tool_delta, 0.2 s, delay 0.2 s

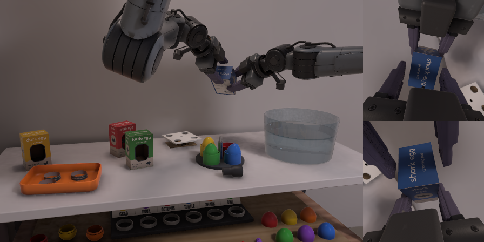R 174 150 1107, -52 41 75, 25 -76 59, 48. L 126 112 1079, 47 57 67, -23 81 -54, 64. Base. Camera 371, 0 25 97, 100 0 0

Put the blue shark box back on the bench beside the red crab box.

R500500500500500500496 L499498508501501500495 B500500500
